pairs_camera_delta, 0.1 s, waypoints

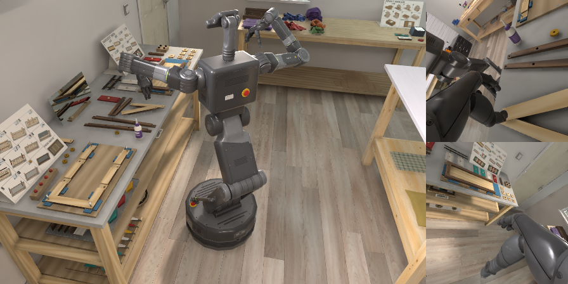R 259 -640 2048, -1 79 62, -72 -43 54, 96, tips 15 -12 123, 21 106 124, 4 106 125, -13 107 122, -28 104 102. L -421 -292 1975, 8 72 69, -50 -57 65, 46, tips 15 -16 124, 24 -77 125, 6 -77 125, -10 -40 66, -21 -39 60. Base. Camera 1119, 1 -79 -62

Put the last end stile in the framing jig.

R: position x=+0 y=+0 z=+0 rotation rx=+0.2 ry=+0.3 rz=-0.1 thumb thumb_x=+0 thumb_y=+0 thumb_z=+0 index index_x=+0 index_y=+0 index_z=+0 middle middle_x=+0 middle_y=+0 middle_z=+0 ring ring_x=+0 ring_y=+0 ring_z=+0 little little_x=+0 little_y=+0 little_z=+0 | L: position x=-55 y=+13 z=+12 rotation rx=-2.7 ry=+5.6 rz=+10.2 grip=+1 thumb thumb_x=+1 thumb_y=+0 thumb_z=+0 index index_x=+0 index_y=-1 index_z=+0 middle middle_x=+0 middle_y=+0 middle_z=+0 ring ring_x=+0 ring_y=+0 ring_z=+0 little little_x=+1 little_y=+0 little_z=+1 | base forward=+0 left=+0 turn_left=+0.0
